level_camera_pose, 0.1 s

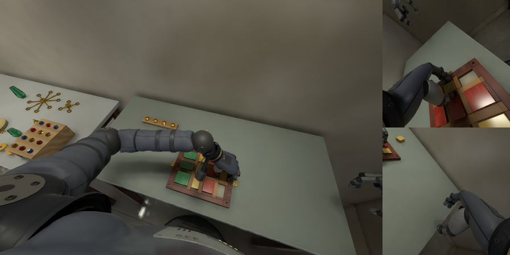R 512 470 97, 0 100 0, -7 0 100, 54, tips 15 12 124, 24 81 126, 6 81 126, -10 40 66, -21 39 59. L 134 598 209, 1 100 1, -96 1 28, 32, tips 15 -24 124, 24 -71 126, 7 -71 126, -10 -41 58, -21 -40 52. Base. Camera 634, 0 80 60, 100 0 0
R628617274500600500493500600054t500500500i500500500m500500500r500500500l500500500 L534650302501600501404501528032t500500500i500500500m500500500r500500500l500500500 B500500500

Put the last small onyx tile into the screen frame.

Rl499500500 L534649302501600501404501528034t500503500i500501500r500500501l501500500
